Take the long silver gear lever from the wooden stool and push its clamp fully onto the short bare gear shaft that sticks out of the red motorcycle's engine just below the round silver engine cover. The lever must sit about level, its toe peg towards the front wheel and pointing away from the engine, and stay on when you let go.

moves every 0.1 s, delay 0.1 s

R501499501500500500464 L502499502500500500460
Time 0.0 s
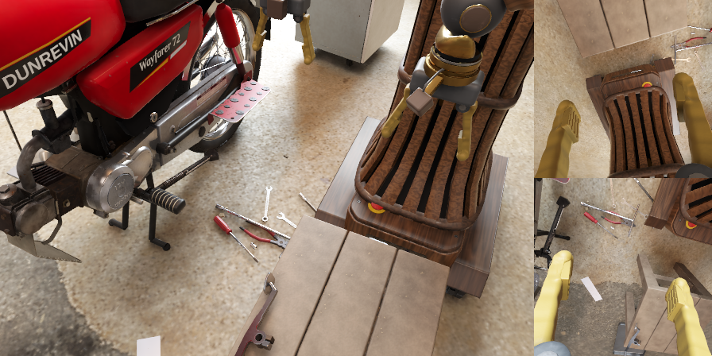C547 R507618451500600500589500455100e499489439 L560614379500600501410500545100e620511375

R500498494499505501500 L500494499500499504460
R500496483496514501500 L498486497502497509460
R499493469493525502500 L497476494504495516460
R498491458491534502500 L496468492505493522469
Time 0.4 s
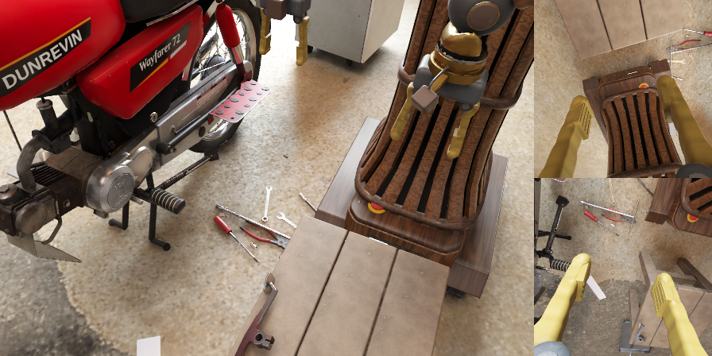C547 R507617448499600498586500448064e499488439 L560612378495600502410495543061e622510374

R497489451489539502500 L496463491506493526500
R497488448488542501500 L495460491506492527500
R497488446487542500500 L496459491507492528500
R497487446486543498500 L496459492507492528500
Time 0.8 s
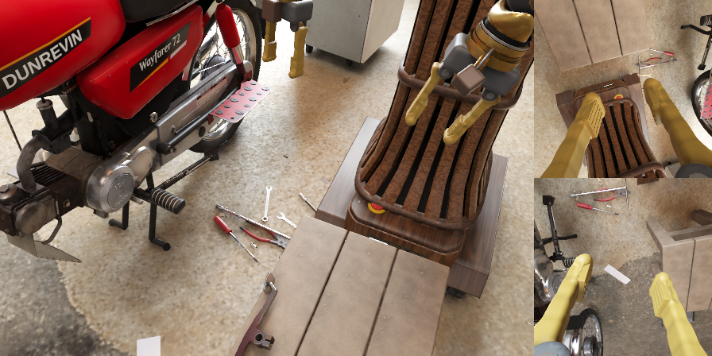C547 R506614433494599488557494418064e499485440 L558602375468595506412468535040e635504367

R497488446485542497500 L496459492507492528500e552508489
R497487446484542496500 L496459493507492528500e548513493
R497487446484542495500 L496459494508492528500e545516496
R497487446484541494500 L496459494508492528500
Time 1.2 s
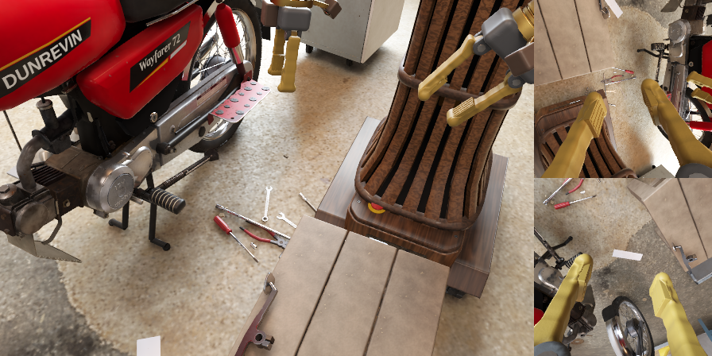C547 R505611415489597477515478404064e498483441 L556589371441580509423441524040e652504362

R497488446483541492500 L496460495508492528500
R497488447482540491500 L496459495508492528500
R497488447482540490500 L495459495507492528500
R497487448482540489500 L495459496507492528500
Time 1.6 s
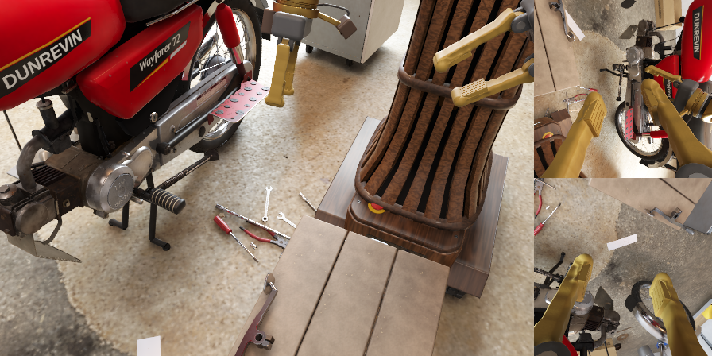C547 R504607398484592465470462412064e496485443 L554576367419558508443419512040e668511363

R497487447481539487500 L496463496507492526500
R497487447480538486500 L497468498506493522500
R497488448480537485500 L498477500504495516500
R497488448479537485500 L498486503
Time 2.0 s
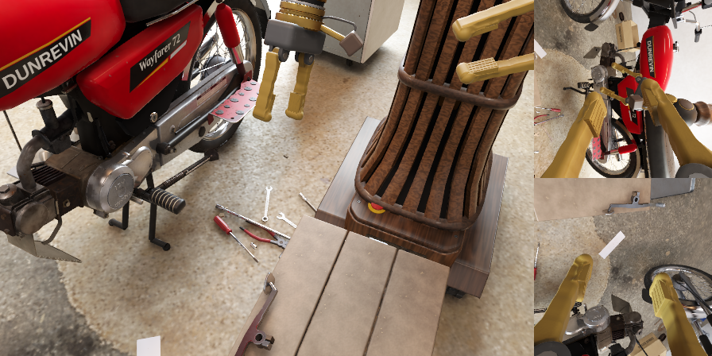C547 R503603380479587455433454442064e494491444 L553565363406535504465406503040e678522367

R497487448479536484500 L499493504501499505500
R497487448478535483500
R497487448478534481500
R498487448477533480500
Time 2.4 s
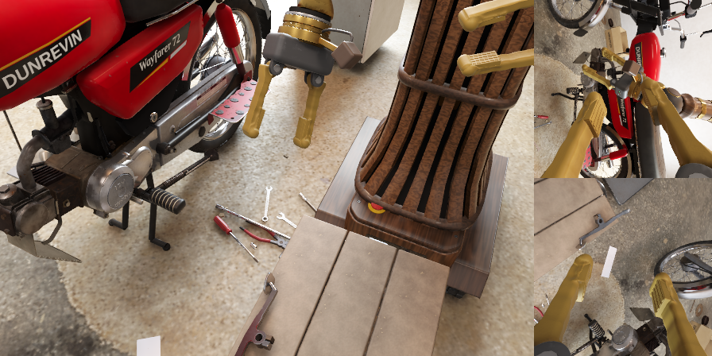C547 R502599363474580445410460483064e494499444 L553562363404529503471404501040e680526369

R498487448477532479500
R498488449477531479500
R499489455479528480500
R499491462482523483500
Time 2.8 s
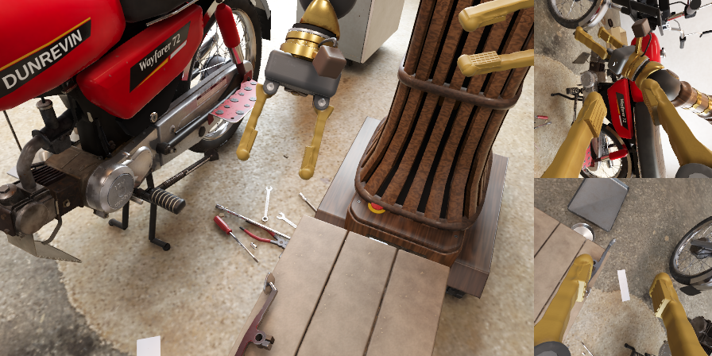C547 R501595346471572437405482524064e497509442 L553562363404529503471404501040e680526369

R501493474486516488500
hold
R502498496
hold
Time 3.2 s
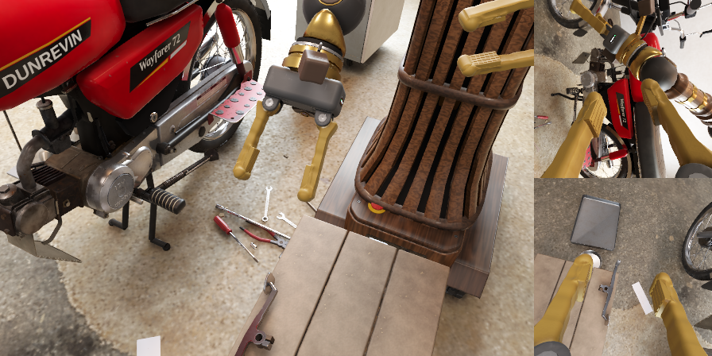C547 R500594337468566432409499542064e502515439 L553563363404529503471404501040e680526369

hold
hold
hold
hold
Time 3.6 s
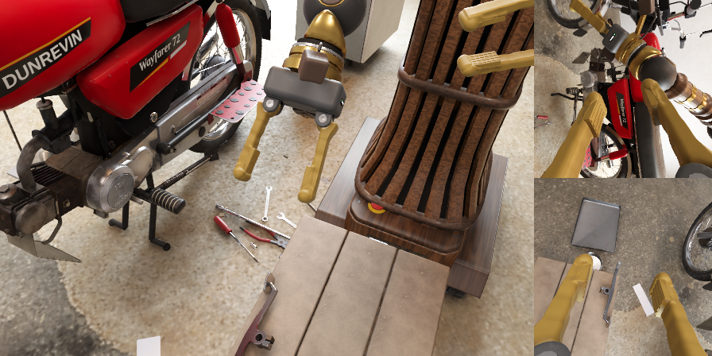C547 R500593337468566432409500542064e502516439 L553563363404529503471404501040e680526368

R501499504 L500499507
R502499504 L500499508
hold
hold
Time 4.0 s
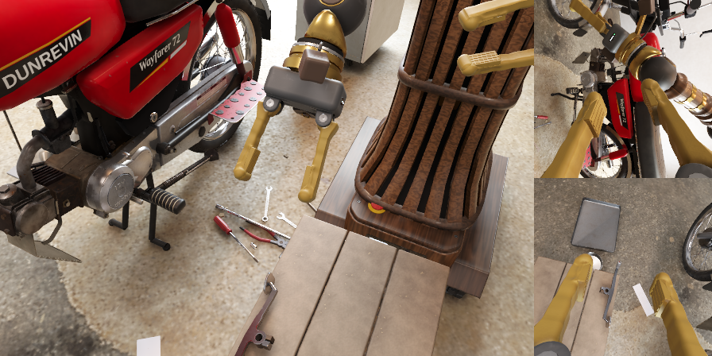C547 R500593337468566432409500542064e502516439 L553562363404529503471404501040e680526369

hold
hold
R501500503 L499500506
R501503503e510510493 L499503506e488493493
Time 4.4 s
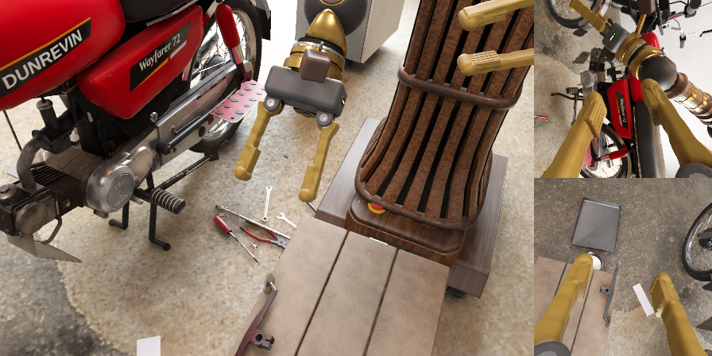C547 R501593337468566432409500542064e502516439 L553563363404529503471404501040e680526369

R501508503e510515493 L499507506e488498493
R501514504e510521493 L500513506e488504494
R501520504e510526493 L500518506e488510494
R501525503e510531493 L500524506e488514494
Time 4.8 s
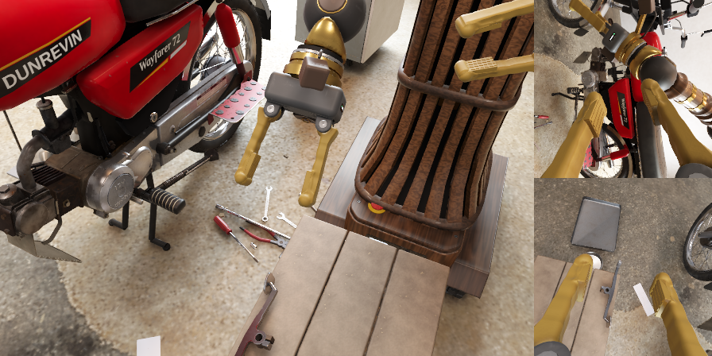C547 R501596337468566432409500542064e502518439 L553565363404529503471404501040e680528369

R501530503e511536492 L499529506e487518494
R501534503e512539492 L499534507e486520494
R501533503e512539492 L499533507e487521494
R501533503e512538492 L500533507e487521494
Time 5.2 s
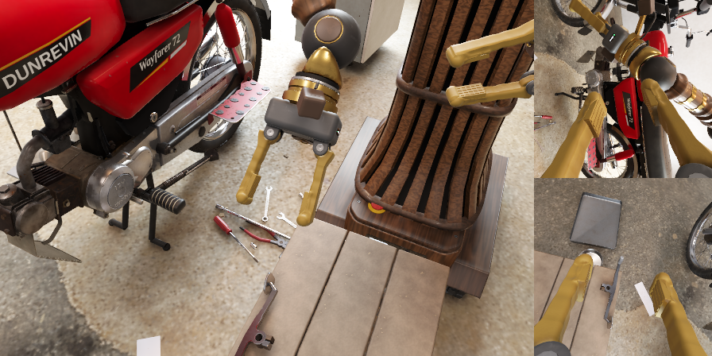C547 R501606337468566432409500542064e502527439 L553575363404529503471404501040e680537369

R501530502e511537493 L500530506e488520494
R501529503e510536493 L500529506e488520494
R501529503e510536493 L499528506e488520494
R501530503e510536493 L499529506e488520494
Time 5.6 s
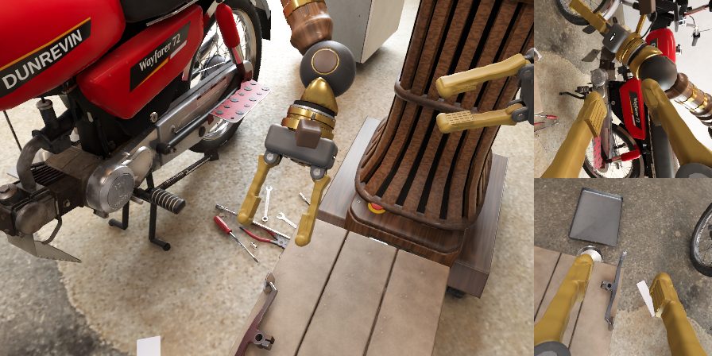C547 R501616337468566432409500542064e503537439 L553585363404529503471404501040e680546369

R500530503e510536493 L499529506e488521494
R501530503e510537493 L500530506e489521494
R500529503e509536494 L500528506e489521494
R501529503e509537494 L500528506e489522494
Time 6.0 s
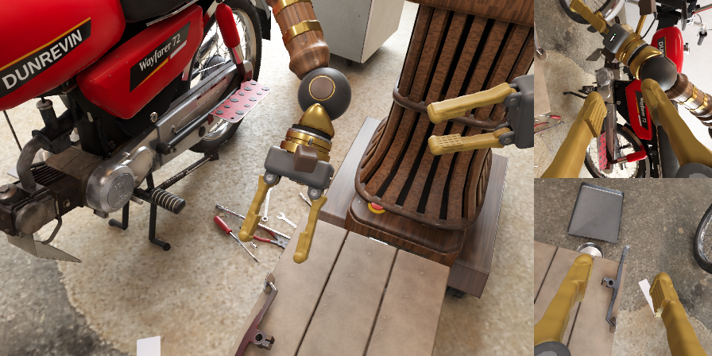C547 R501625337468566432409500542064e503546439 L553595363404529503471404501040e679556369

R501530503e509537494 L499529506e489522494
R501530502e510537494 L499530507e489523495
R501531502e510537494 L499530507e489522495
R501531502e510537494 L499529507e489522495
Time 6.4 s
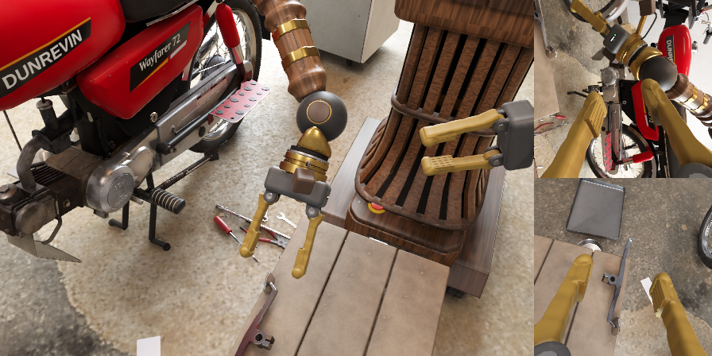C547 R500635337468566432409500542064e503556439 L553604363404529503471404501040e679565369

R501530503e509537494 L499529507e490523495
R500531503e509537494 L499530507e490524495
R500530503e508537495 L500529508e491524495
R500530503e509537494 L500529508e491524495
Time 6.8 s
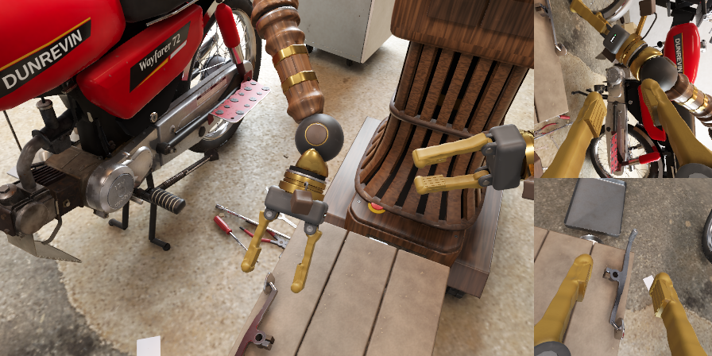C547 R501645337468566432409500542064e503566438 L553614362404529503471404501040e679575368

R501531502e509538494 L500529507e491524496
R501531502e509538494 L499530507e490525496
R501532502e509538494 L499530507e490525496
R501531503e509537495 L499529507e490525496
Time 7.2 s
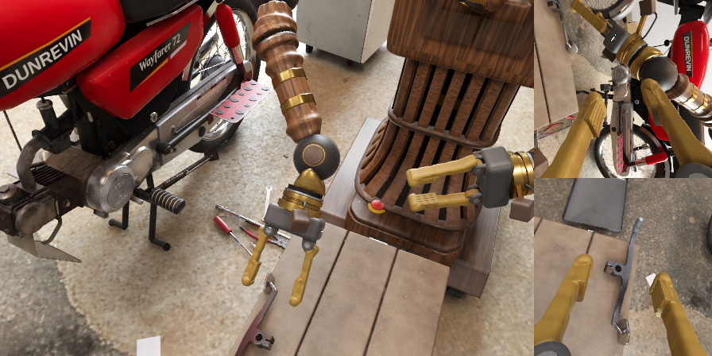C547 R501655337468566432409500542064e503576438 L553624362404529503471404501040e679584368

R501529503e508536495 L499527507e492525496
R501525502e506534496 L499524507e493527497
R500520502e505529496 L499519508e494525498
R500515502e506523496 L499513508e493515497
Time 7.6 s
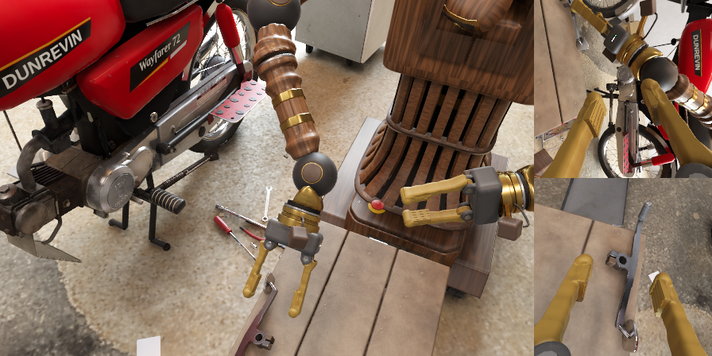C547 R501664337468566432409500542064e503585438 L553634362404529503471404501040e679593368

R501509502 L499507508e493507497
R501505503 Le492500496
Le492497496
Le492495496
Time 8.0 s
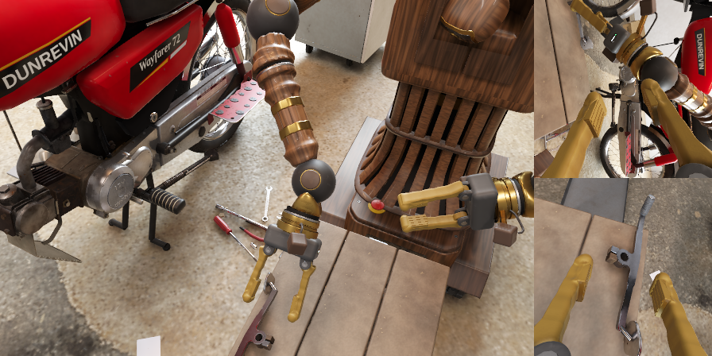C547 R500667337468566432409500542064e503590438 L553636362404529503471404501040e679599368

Le492494496
R501500502 Le492493496
Le492493496
Le492493496
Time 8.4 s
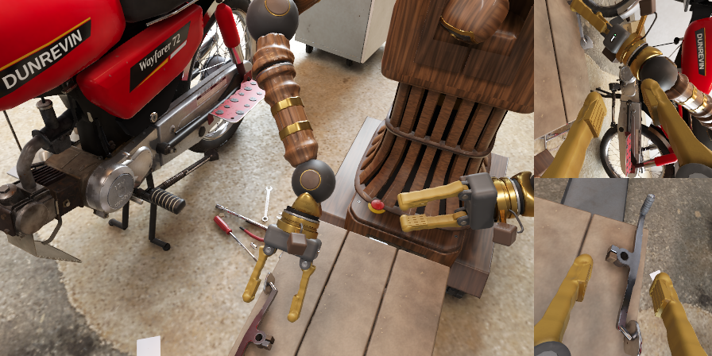C547 R500667337468566432409500542064e503590438 L553636363404529503471404501040e679599368

L499498509
hold
R498505498501500499500
R494513491503500498500
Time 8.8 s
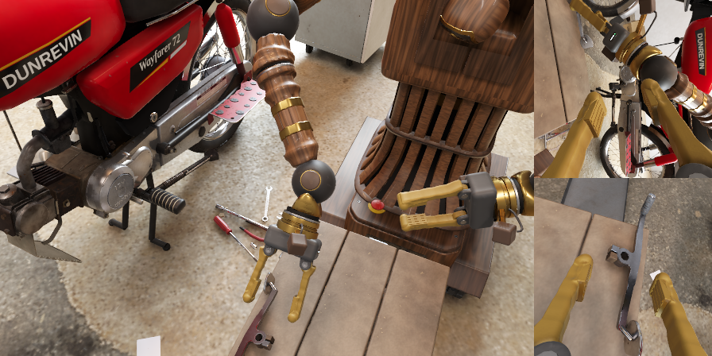C547 R500667337468566432409500542064e503590438 L553637363404529503471404501040e680600369

R491520486504500498500
R491521484504500498500
R493517485
R495513488502500499500
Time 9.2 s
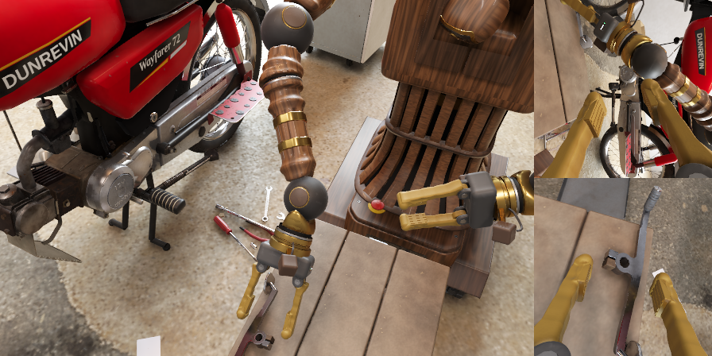C547 R498674332470570435409500542064e509593434 L553636363404529503471404501040e680601369

R497508493
R499504499
hold
R502499506500500500500
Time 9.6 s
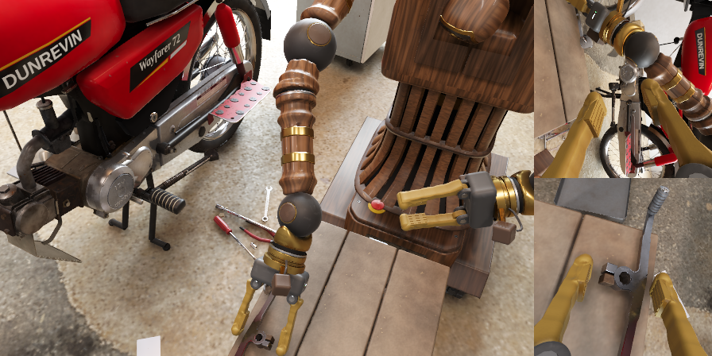C547 R496677327470571436409500542064e519598429 L553636363404529503471404501040e680601369

R503499507500500500460 L499498506
R503499508500500500460
R504499508500500500490
R505499508500500500460
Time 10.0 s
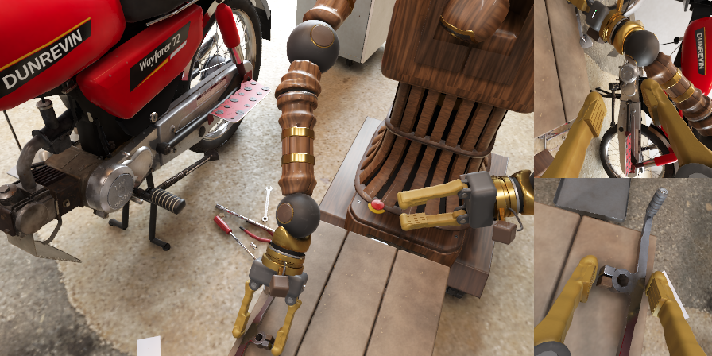C547 R495677327471571436409500542054e520599429 L553636363404529503471404501040e680601369

R504499509500500500490
R504499509500500500490
R504499509500500500490
R504499509500500500490
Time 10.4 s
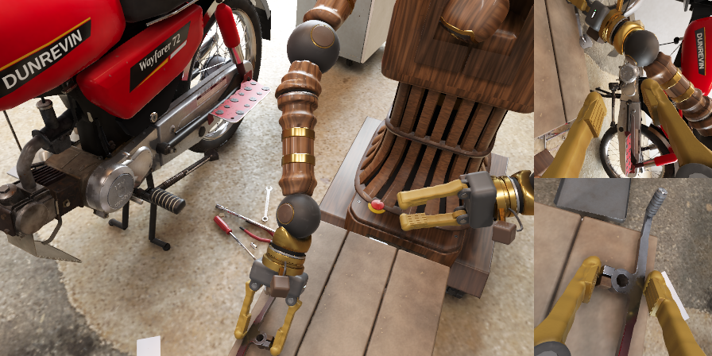C547 R495677327471571436409500542048e521599429 L553636363404529503471404501040e680601369

R504499509500500500490
hold
hold
R506487509499500500500e495490499
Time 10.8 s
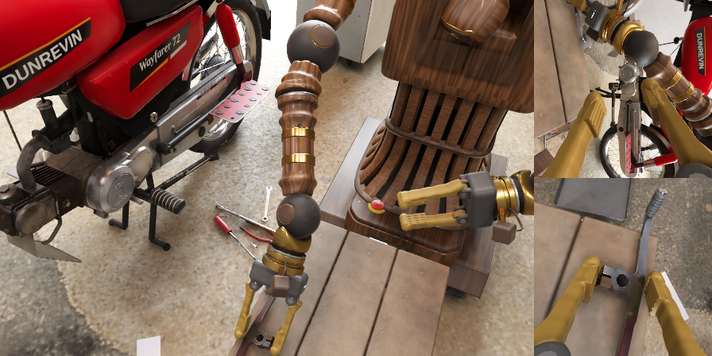C547 R495677327470570435409500542048e521599429 L553636363404529503471404501040e680601369

R506477513e482476502
R508465518e471464504
R509458523500499501500
R517459531499496501500
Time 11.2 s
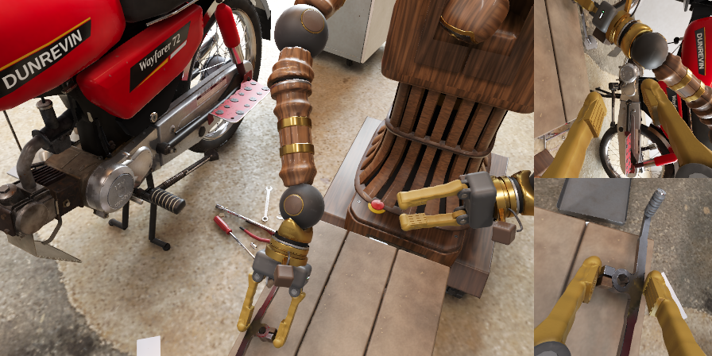C547 R497671329471570435409501541047e515592429 L553636363404529503471404501040e680601369

R524460537499493501500
R530462543498491500500
R533464547498490500500
R535466549498489501500
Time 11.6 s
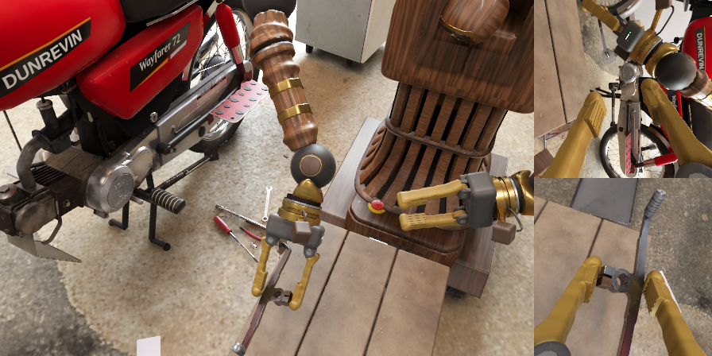C547 R504659339475569432406500535047e501579437 L553636363404529503471404501040e680601369

R536466549497488501500
R537466549497488501500
R537466549498488501500
R537466549498489501500
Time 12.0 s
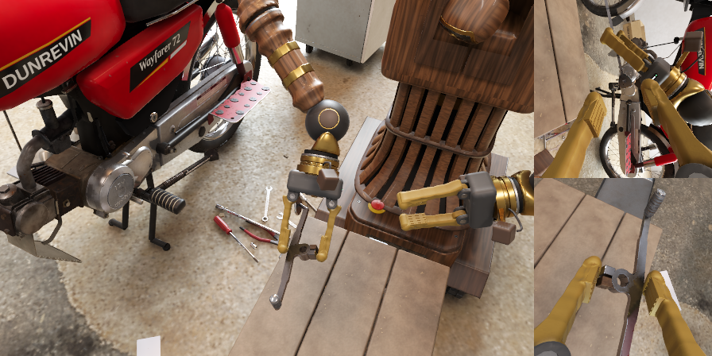C547 R515650354483567427403500523047e491572448 L553636363404529503471404501040e680601369

R536466549498489501500
R536467550498489501500
R535468548498489501500
R531471542498490501500
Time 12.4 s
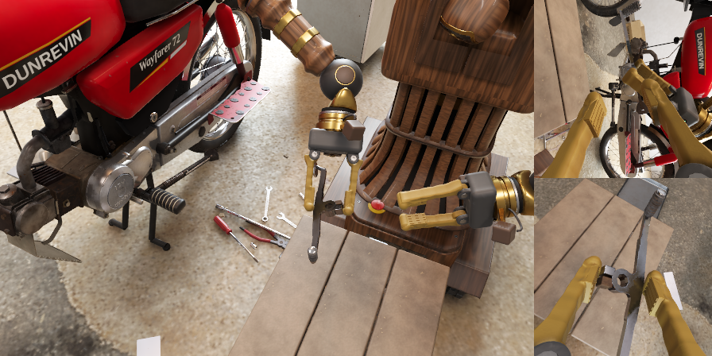C547 R526640369491565425401500512047e486566457 L553636363404529503471404501040e680601369

R525476535498492501500
R517484523
R510490513499497500500
hold
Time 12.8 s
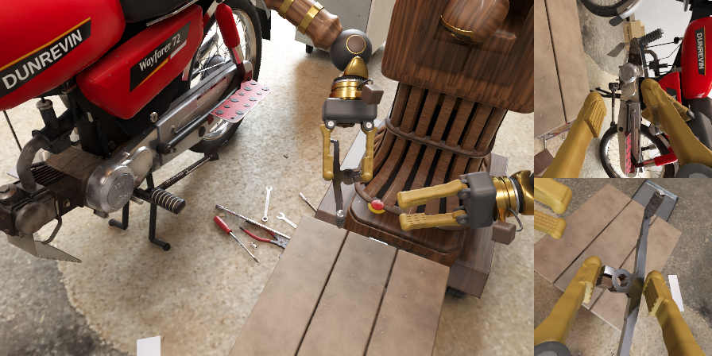C547 R533633379496564423400499504047e483563463 L553636363404529503471404501040e680601369

hold
hold
hold
L487494507500500498500
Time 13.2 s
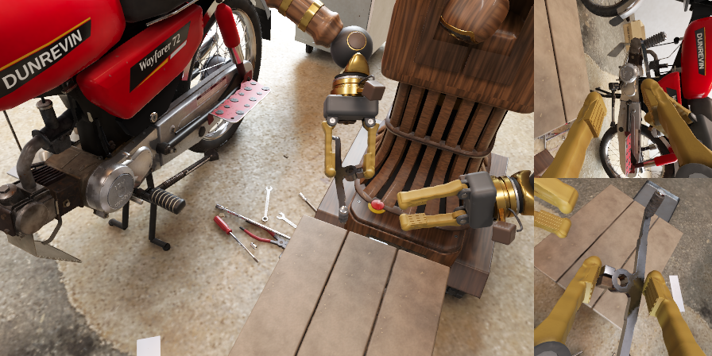C547 R534633380497564423400499503047e482563464 L553636363404529503471404501040e680601369

L473490506499499497500
L457487506499498495500e456519503
L450486504499498494485e446515502
L451490504499498495500e445508501
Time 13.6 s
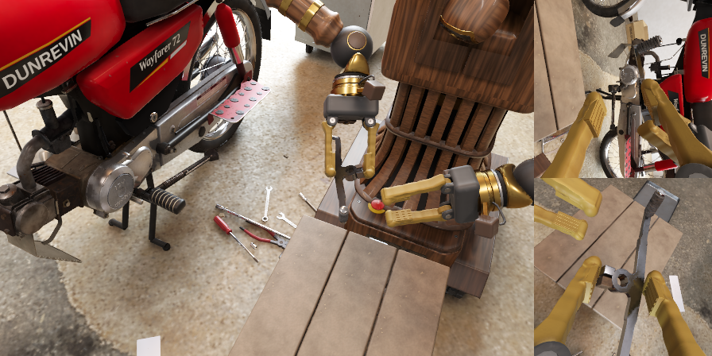C547 R534633380497564423400499503047e482563464 L545634364405532502468405501040e674605370

L456496503499498496500
L464502504
L472505504
L482504504
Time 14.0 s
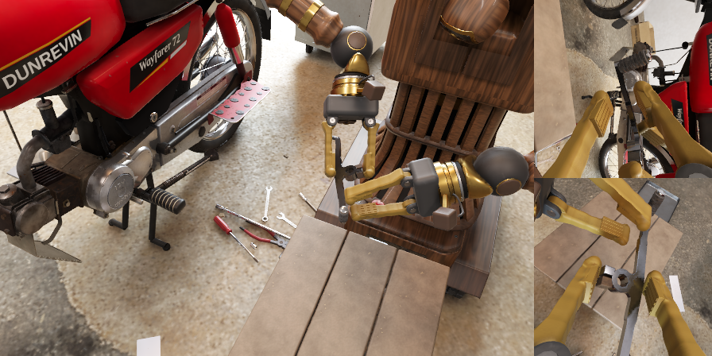C547 R534633380497564423400499503047e482563464 L531633364407536501464407502025e659607370

L491502504500500500500
hold
L500500503500500500475
hold
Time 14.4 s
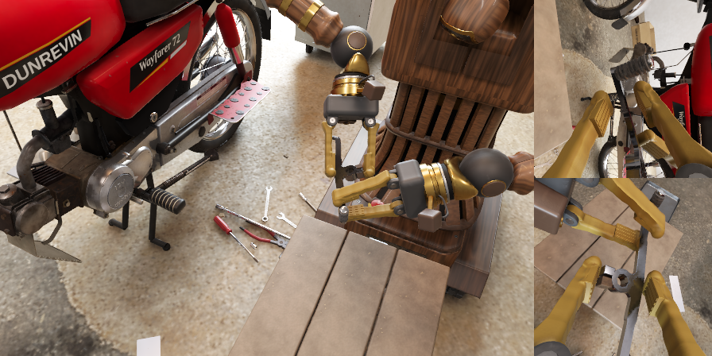C547 R534633380497564423400499503047e482563464 L527634364407536501464407502025e655608371

L501499504
hold
hold
hold
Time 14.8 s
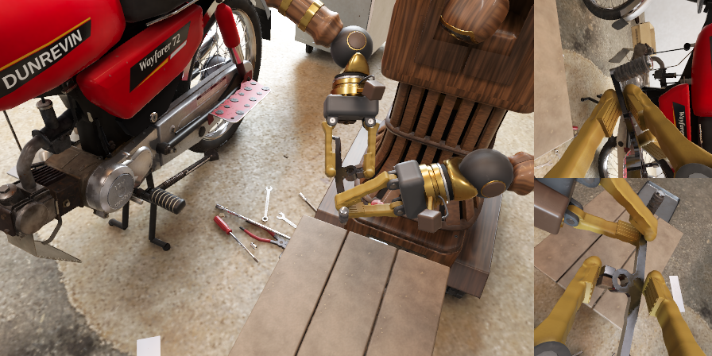C547 R534633380497564423400499503047e482563464 L527634364407536500464407502004e654608371

hold
hold
R500500501500500500515
hold
hold
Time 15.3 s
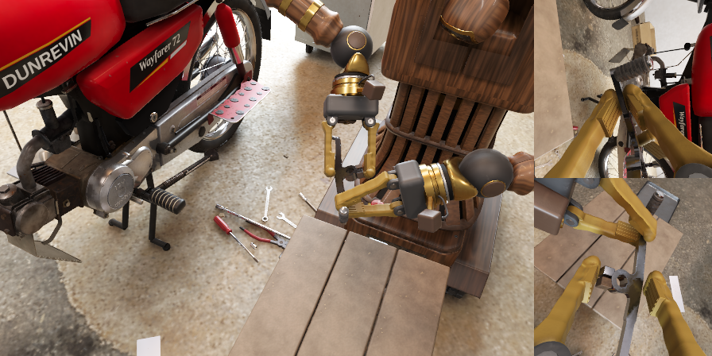C547 R534633380497564423400499503056e482563464 L527635364407536500464407502004e654608371

R501500501
R501495506
R501487515
R499484520501499494500
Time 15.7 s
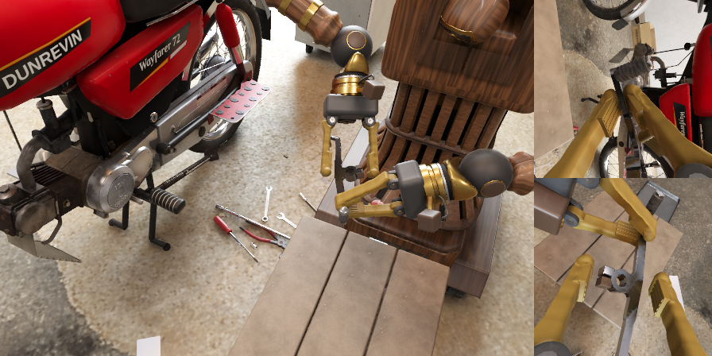C547 R534632380497564423400499503062e482563464 L527634364407536500464407502004e654608371

R494486517502496484500
R490490511503494476500 L501498504501500501500
R488493505504493471500 L500497505501501503500
R487492502505493472500 L500494506501501507500
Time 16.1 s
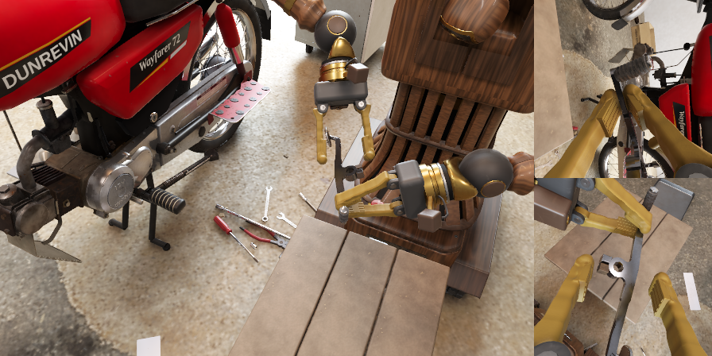C547 R532629385511565425401515499062e479560475 L527634364407536500464407502004e654608371

R488489500505493474500 L499491509501502512500
R489485500505494479500 L499488511502502517500
R490481501505495483500 L498486510502501521500
R492479502506496487500 L499484507502500525500
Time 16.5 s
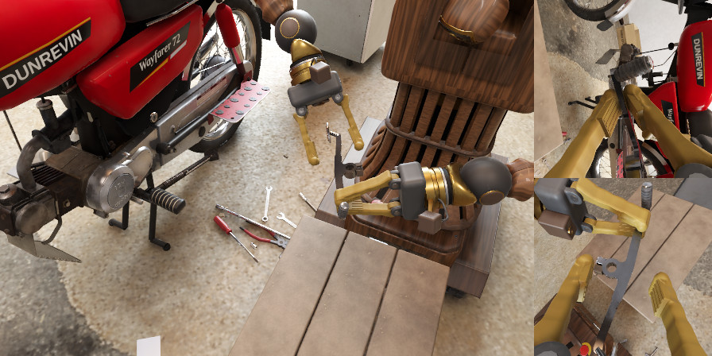C547 R528626385534563431409542494062e478554483 L526632365403523503477403502004e655608371

R493478503507497490500 L500482507502500527500
R495479504507498492500 L500480509502501529500
R498482505508498493500 L500479509502502529500
R501486506508499493500 L500479510502503529500
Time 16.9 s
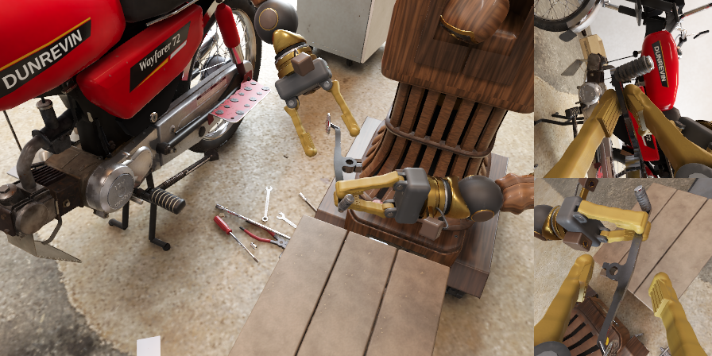C547 R526619386544563436415553494062e487533476 L526628366400495503505400500004e654605370

R503490506508499492500 L501480510502503529500
R503494506508499489488 L502482509502502527500
R501496505508499486500 L502484508502502524500
R499499504508499482481 L502487506501501519500
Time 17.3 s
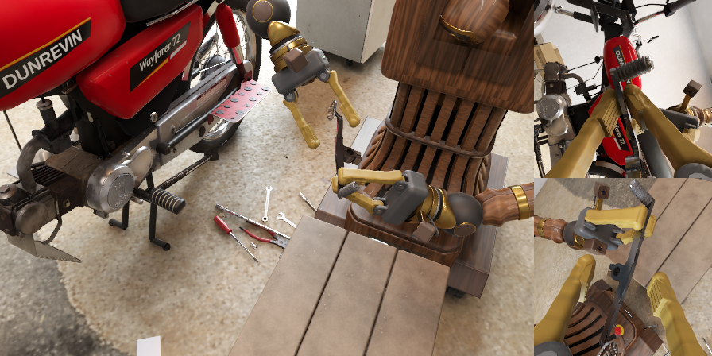C547 R527616387551564442421561497052e496522470 L526622368406465505535406498004e648609373

R497501503507499477500 L502489505501501514500
R496503502506499475495 L501493503501500510500
R496504502505500476500 L501495502
R497503502504500481500
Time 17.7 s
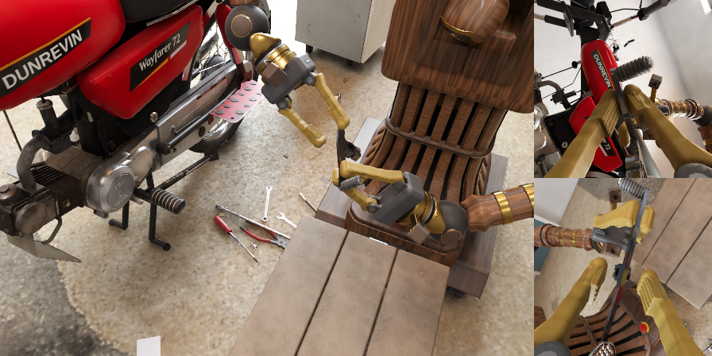C547 R526617388566554447437578502036e497525465 L526619369413451506549413496004e643612376

hold
R499500501
hold
hold
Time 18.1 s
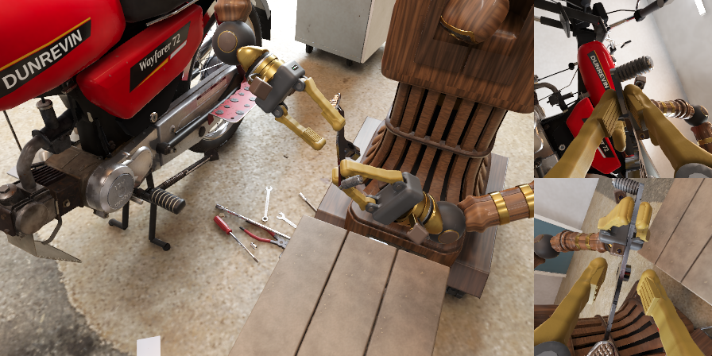C547 R525618388572546449448585504036e494530463 L526619369414450506550414496004e642613377

hold
R506502499499499500493
R511505498
R515507496
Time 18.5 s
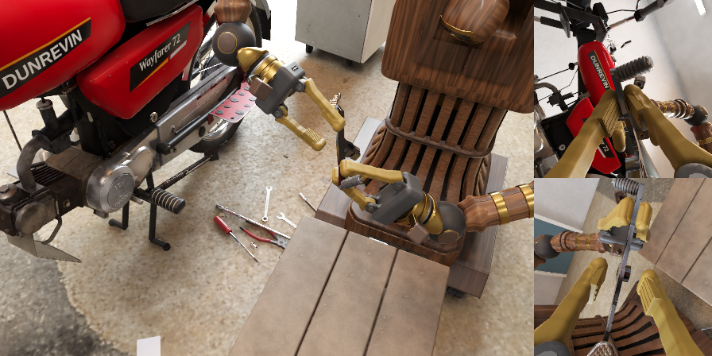C547 R526618387573546449448586504031e494531463 L526619369414450506550414496004e642613377

R515508497499499500500
R511505498
R507503499
hold
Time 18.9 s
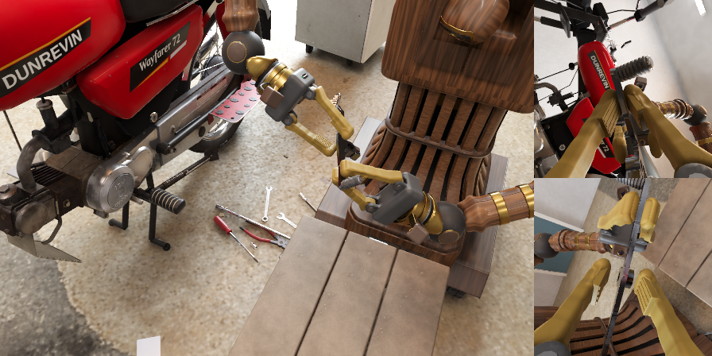C547 R530620386573545449449586502029e494533461 L526619369414450506550414496004e642613377

R502500501500500500472
hold
hold
hold
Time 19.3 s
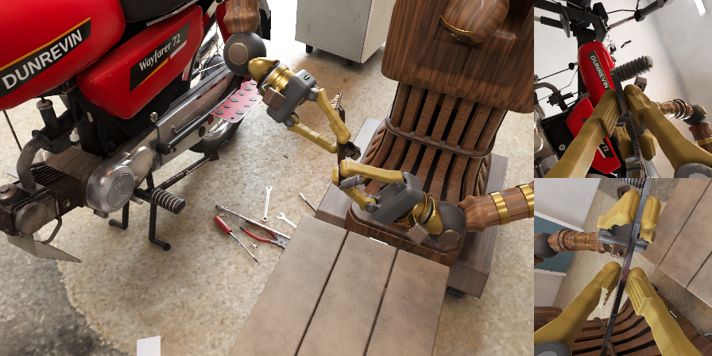C547 R530621386573545449449586502005e494533460 L526619369414450506550414496004e642613377

hold
hold
hold
hold
